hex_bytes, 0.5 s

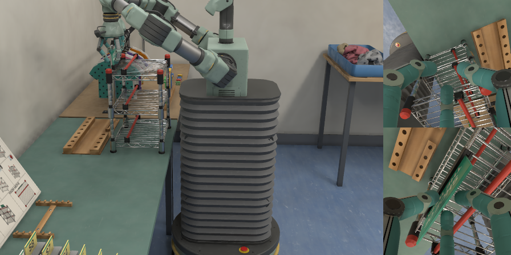R -341 422 2111, 0 100 -1, 100 0 -5, 23, tips 0 -20 147, 17 10 146, -17 10 146. L -309 398 1828, 0 100 0, -100 0 -7, 30, tips 0 23 147, 20 -11 147, -20 -12 147. Base. Camera 850, 0 35 94, 100 0 0

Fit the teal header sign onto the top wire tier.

80D8047FF800800800E838008538047CF7E28028357E78017FB801800800800800C9F800800800800800800800800800800800800
